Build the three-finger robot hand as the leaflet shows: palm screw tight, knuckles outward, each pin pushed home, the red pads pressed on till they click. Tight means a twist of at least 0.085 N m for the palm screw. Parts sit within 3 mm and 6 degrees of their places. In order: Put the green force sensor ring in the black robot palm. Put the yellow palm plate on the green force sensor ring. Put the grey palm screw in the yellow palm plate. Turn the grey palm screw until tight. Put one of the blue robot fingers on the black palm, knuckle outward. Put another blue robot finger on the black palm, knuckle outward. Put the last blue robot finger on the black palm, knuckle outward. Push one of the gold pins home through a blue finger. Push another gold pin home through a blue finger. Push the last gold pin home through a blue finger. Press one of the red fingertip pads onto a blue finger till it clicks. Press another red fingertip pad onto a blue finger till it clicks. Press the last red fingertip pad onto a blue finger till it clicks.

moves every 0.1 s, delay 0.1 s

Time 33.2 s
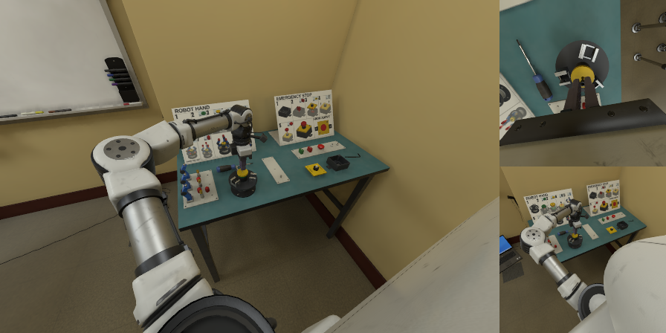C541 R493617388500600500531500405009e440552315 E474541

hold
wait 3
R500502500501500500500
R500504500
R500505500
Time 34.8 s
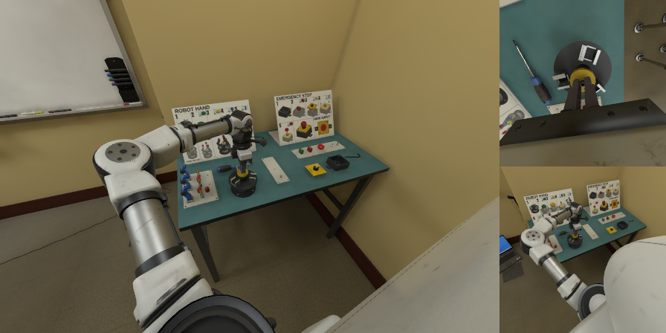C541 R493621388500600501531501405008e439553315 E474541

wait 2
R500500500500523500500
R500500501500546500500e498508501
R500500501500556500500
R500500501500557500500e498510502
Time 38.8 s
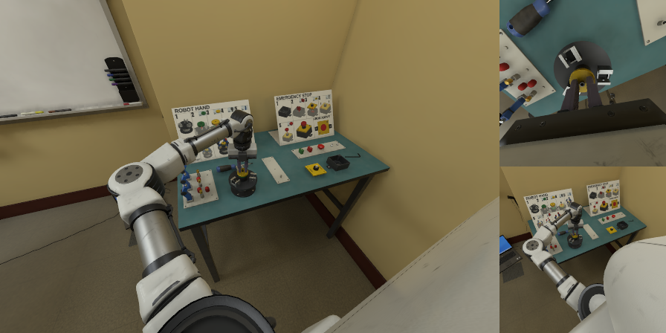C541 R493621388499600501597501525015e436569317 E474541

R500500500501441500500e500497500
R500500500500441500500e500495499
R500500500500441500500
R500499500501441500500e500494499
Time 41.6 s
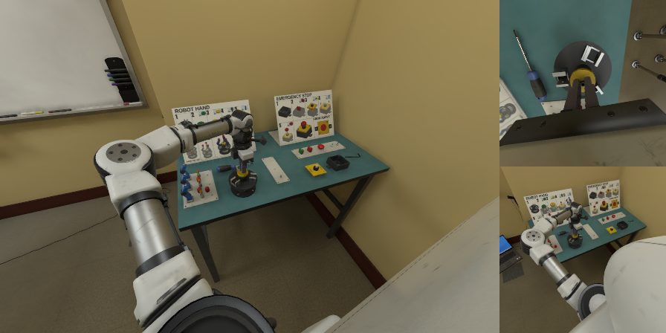C541 R493621388499600501543501410009e439554315 E474541

R500500500500546500500
R499500500500557500500e497509501
R499500500499559500500
R499500501499559500500e498509501
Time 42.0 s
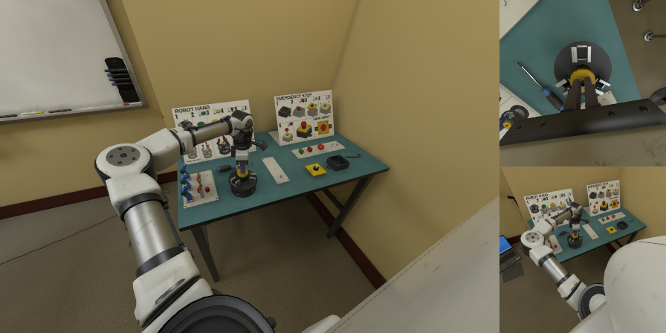C541 R493621388499600501480501402009e438558316 E474541

R499500501499559500500
R499500501500560500500e499506501
R499500501500560500500
R500500501500560500500e499507501
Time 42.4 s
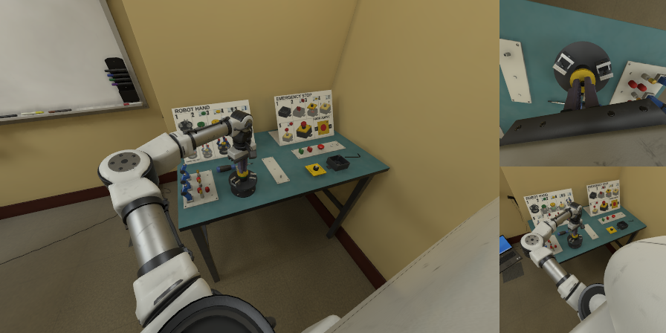C541 R493621388500600501412500452009e437561316 E474541

R500500502500559500500
R500500502500559500500e500505501
R500500502500560500500
R500500502500560500500e500505501
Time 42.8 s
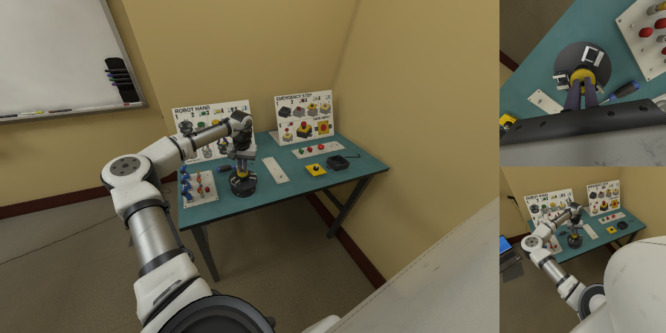C541 R493621388499600501406499535009e437564316 E474541

R500500501500560500500
R500500501500559500500e499505500
R501500501500559499500
R501500501500560499500e500504501
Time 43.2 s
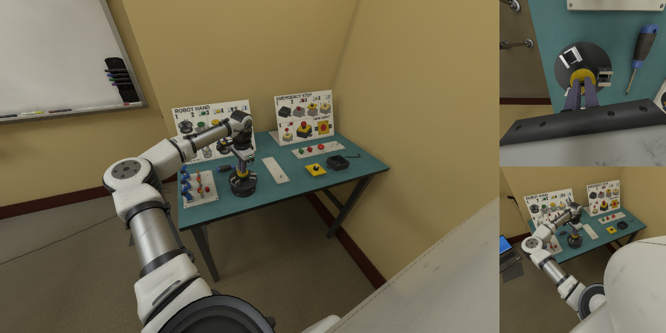C541 R493621388499600501465499594009e436567316 E474541

R501500501500560500500
R501500501500560500500e500502500
R501500500499560500500
R500500500499560500500e500505501
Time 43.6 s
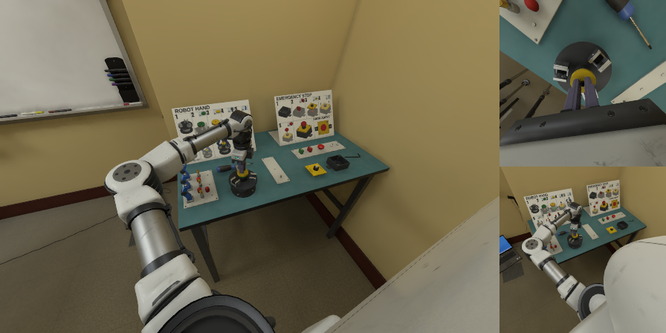C541 R493621388499600501549499587009e436568317 E474541

R500500500499559500500
R500500500500559500500e499502499
R500500499499560500500
R500500499499560500500e500502500
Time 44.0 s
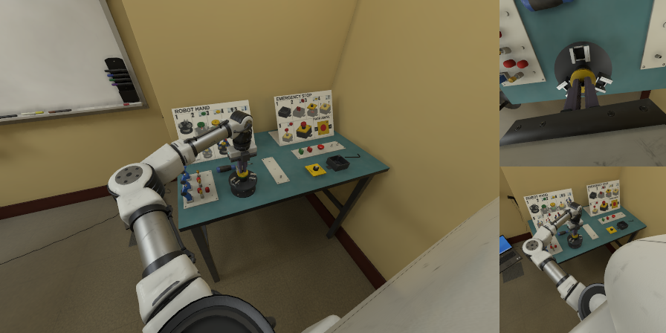C541 R493621388499600501600501509009e436569317 E474541

R499500499499555500515
R499500499499535500506
R499500499499514500500
hold
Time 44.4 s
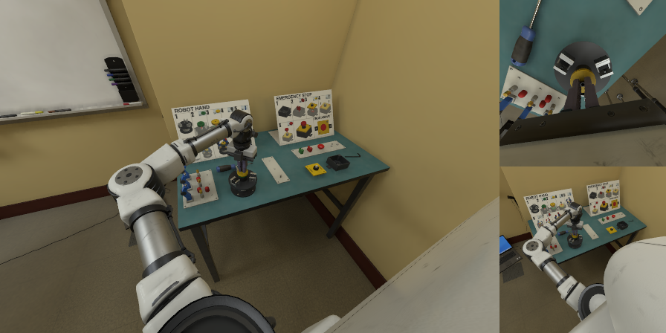C541 R493621388499600501591501458014e436571317 E474541

hold
hold
R500500500500476500500e500497500
R500500500501452500500
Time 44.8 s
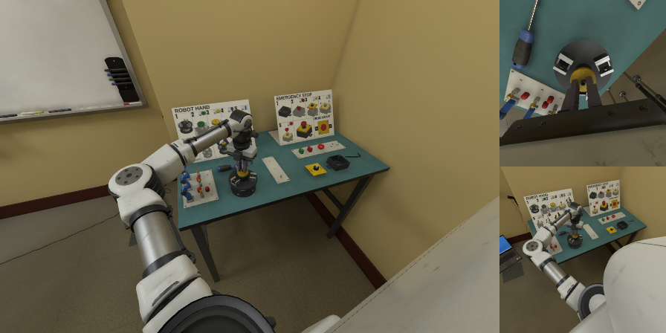C541 R493621388499600501592501460015e436571317 E474541

R500500500501441500500e500496500
R500501500500440500500e500495499
R500500501500440500500
R501500500501441500500e500495499
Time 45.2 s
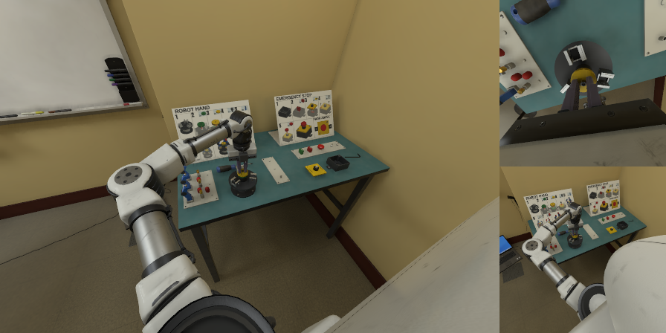C541 R493621388499600501591500542015e436569317 E474541

R501499500501441500500
R500499500500440500500e500494499
R500500500500440500500
R500500500500440500500e501494500
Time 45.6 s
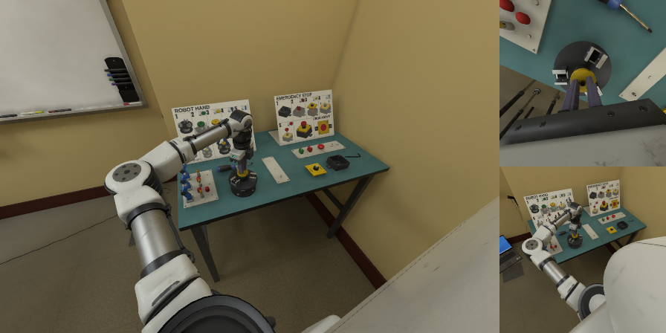C541 R493621388500600501528499596015e436567317 E474541

R500501500500440500500
R500500500500440500500e501494500
R500500500500441500500
R500499500501441500500e501493500
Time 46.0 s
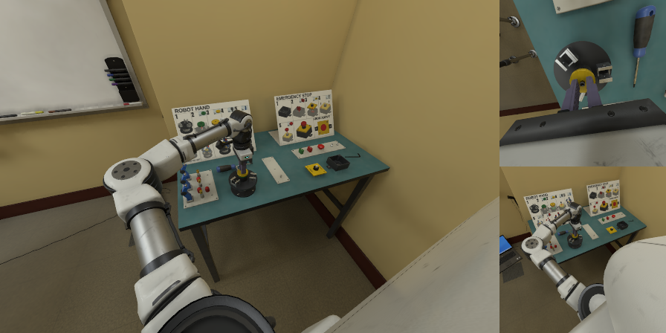C541 R493621388500600501445499583015e436565316 E474541

R500500500501440500500
R500500500500440500500e502492500
R500500500500440500500
R500499500500440500500e502492500
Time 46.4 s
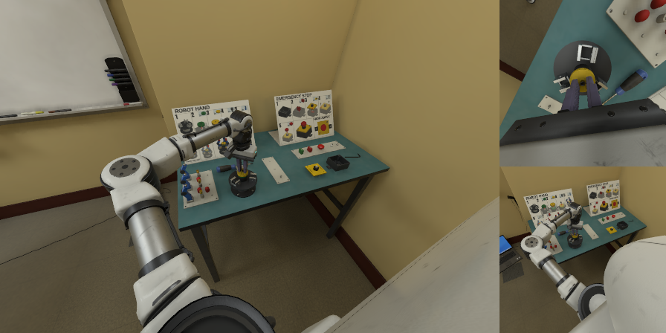C541 R493621388499600501401499513015e437562316 E474541

R501500500500440500500
R500500500500441500500e502493500
R500500500500441500500
R500499500501440500500e502490499
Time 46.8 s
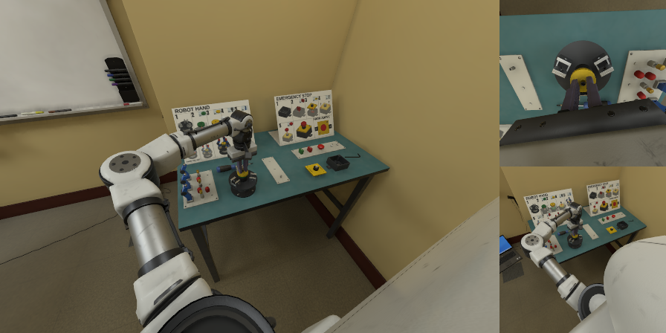C541 R493621388499600501426500433015e437560316 E474541

R500500500501440500500
R500500500500440500500e503489499
R500500500500440500500
R500500500501444500485e503489499
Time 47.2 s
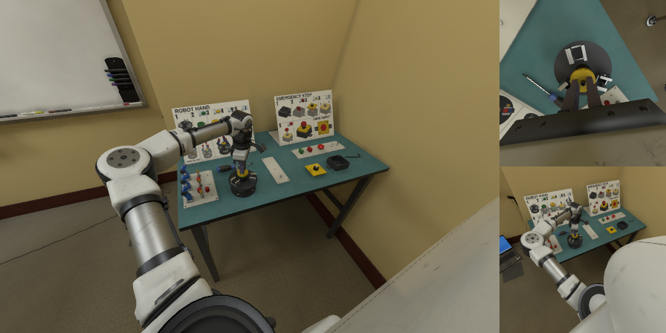C541 R493621388499600501503501400015e439556316 E474541

R500500500501465500500
R500500500500486500500
hold
R500500500500504500500
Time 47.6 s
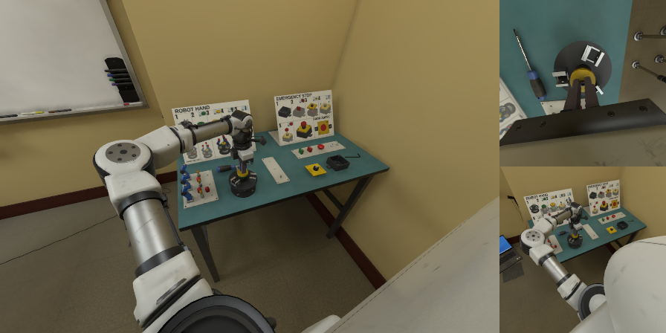C541 R493621388499600501545501411009e439554315 E474541

R500500500500525500500
R500500500500546500500e498507501
R500500500499557500500
R500500500499559500500e498509501
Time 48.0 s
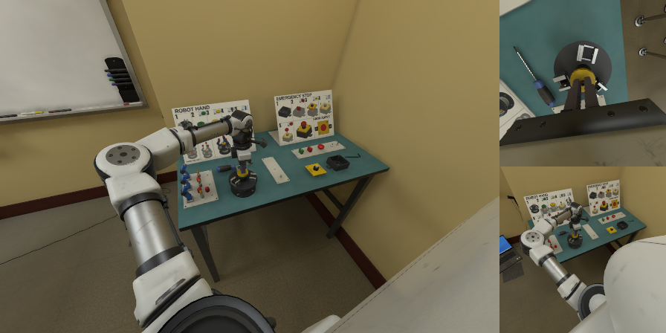C541 R493621388499600501502501400008e438557316 E474541

R500500500499560500500
R500500501500560500500e498508501
R500500501499560500500
R500500501499559500500e499508501
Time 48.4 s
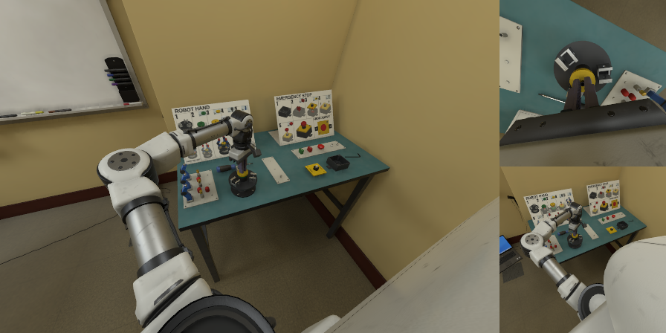C541 R493621388499600501425500433008e437561316 E474541

R500500501500559500500e499505500
R500500501500560499500
R500500501500560499500e498507500
R500500501500559500500
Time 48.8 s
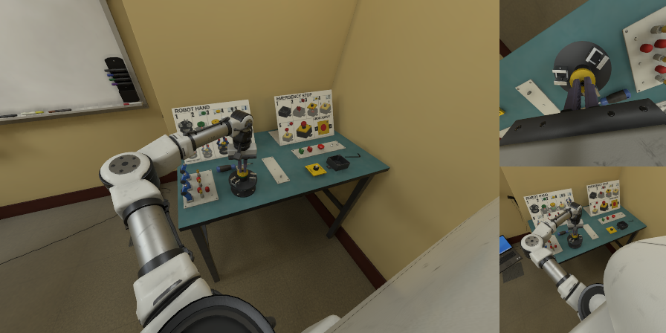C541 R493621388500600501401499513008e437563316 E474541

R500500501500559500500e500504501
R500500501500560500500
R500500500500560500500e499505500
R500500500500560500500
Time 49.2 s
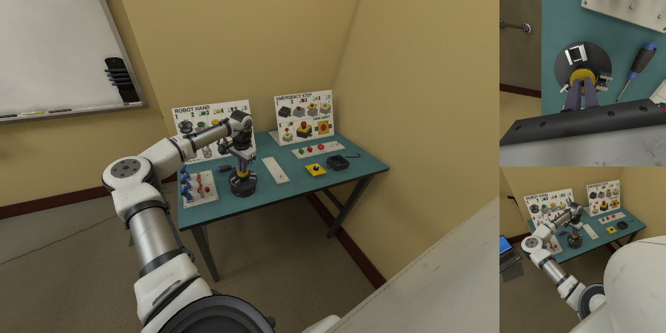C541 R493621388499600501445499584008e436566316 E474541

R500500500500560500500e500504501
R500500500500559500500
R500500500499559500500e500502500
R500500500499560500500
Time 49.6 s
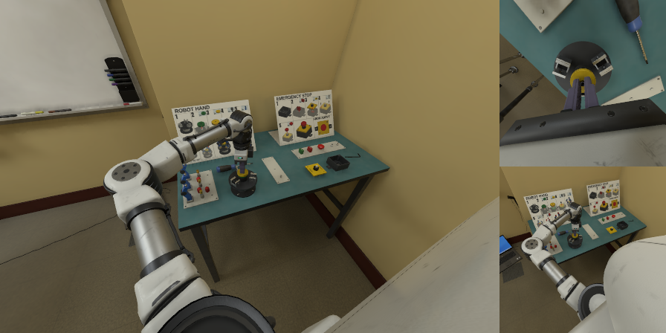C541 R493621388499600501538499593008e436568317 E474541

R500500500499560500500e500502500
R499500500500559500500
R499500499500559500500e499504500
R499500499499560500500
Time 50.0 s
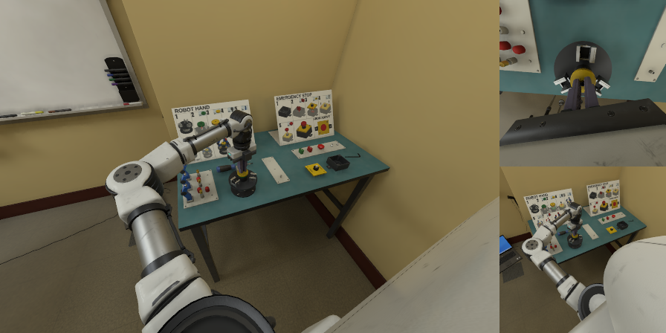C541 R493621388500600501591500542008e436570317 E474541

R499500499499560500500e500501500
R499500499499556500515
R499500499500535500507
R499500499500514500500
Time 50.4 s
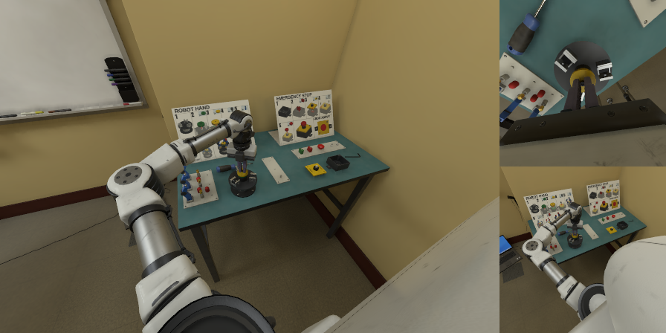C541 R493621388500600501593501463008e436571317 E474541

hold
hold
hold
hold
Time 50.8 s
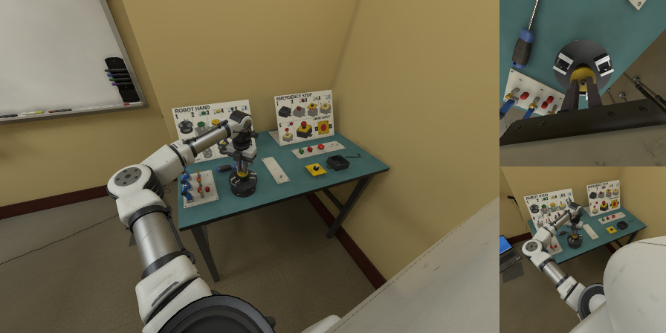C541 R493621388500600501591501458015e436571317 E474541

hold
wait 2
R500500500500476500500e501498501
R500500500500452500500
R500500500500441500500e501494500
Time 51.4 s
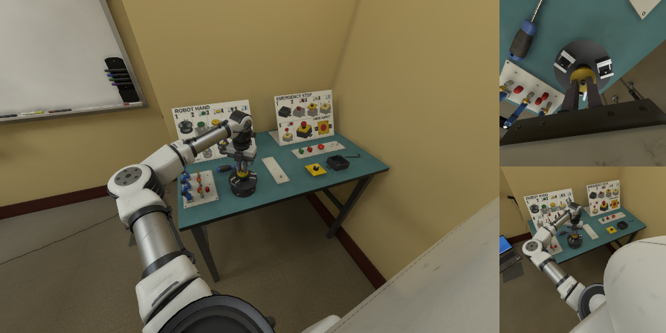C541 R493622388500600501599501490015e436571317 E474541

R500500500500440500500
R500499501500440500500
R500500500501441500500e500496500
R500501500501441501500
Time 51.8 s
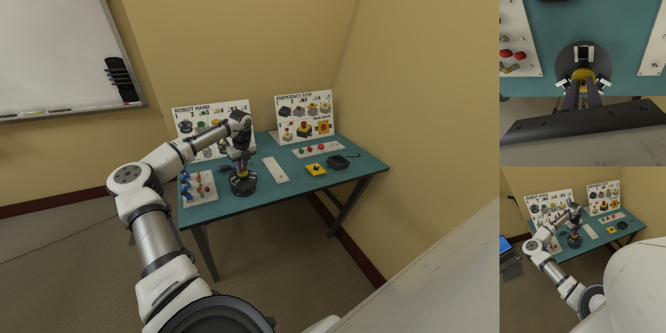C541 R493621388500600501573499569015e436569317 E474541

R500500500500440500500e501493500
R501500500500440500500
R500499500500441500500
R501500500500441500500e501495500
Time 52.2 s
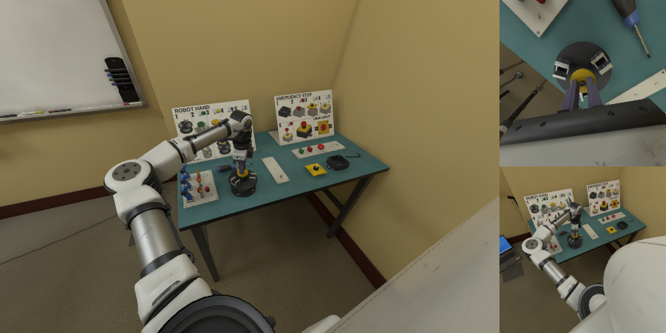C541 R493621388499600501495499600015e436567317 E474541

R500500500501440500500
R500500500501440500500e500493499
R500500500500441500500
R500500501500441500500e502493500
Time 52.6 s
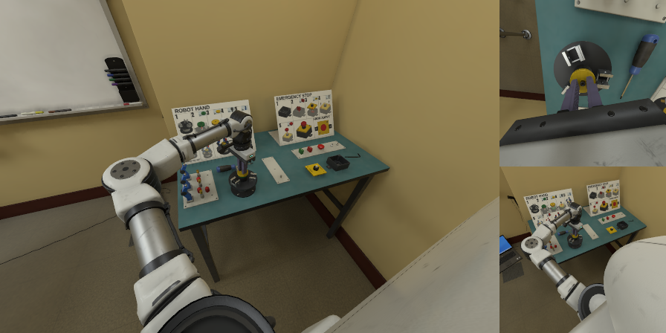C541 R493621388499600501421499561015e436565316 E474541

R501500500500440500500
R500500500500440500500e501492499
R500500500500441500500
R500500500501441500500e501492499
